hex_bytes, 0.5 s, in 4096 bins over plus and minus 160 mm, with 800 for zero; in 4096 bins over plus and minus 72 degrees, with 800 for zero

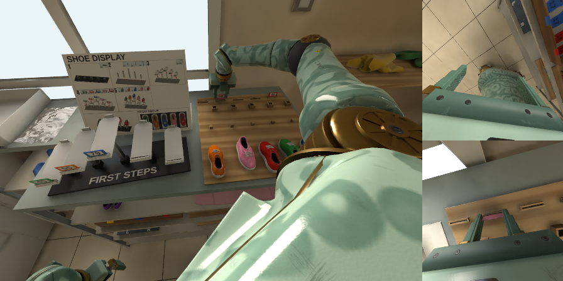R 47 438 670, -3 96 27, 99 0 11, 43. L -322 639 -23, 0 100 0, 65 0 76, 110. Base. Head -50 49. Camera 1299, 0 76 65, 100 0 0

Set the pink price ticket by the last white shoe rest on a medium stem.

50368150281B7F97F3B2C800800800800800800000800800800800800
